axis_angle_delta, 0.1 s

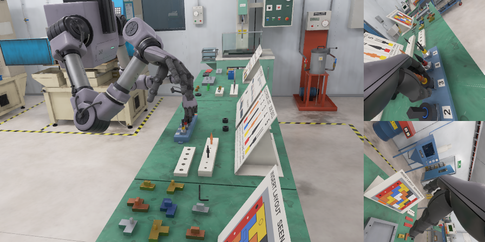R 483 -506 443, 3 -57 -82, 95 -23 19, 96, tips 15 -12 123, 26 105 124, 5 106 125, -16 106 122, -40 102 103. L 372 272 62, 0 1 -100, -32 95 0, 28, tips 15 -27 124, 23 -72 125, 5 -67 125, -11 -40 59, -27 -38 54. Base. Camera 670 -1210 666, -20 90 -38, 98 19 -6

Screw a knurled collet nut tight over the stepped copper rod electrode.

right position: 0.0 0.0 0.0
left position: -0.2 0.0 0.0; rotation: -0.03 -0.05 1.00 1.8; gripper: 3.0; thumb: 0.0 0.2 0.0; index: 0.0 -0.2 0.0; middle: 0.0 -0.2 0.0; ring: 0.0 0.0 0.0; little: 0.0 0.0 0.0
base: 0.0 0.0 0.0
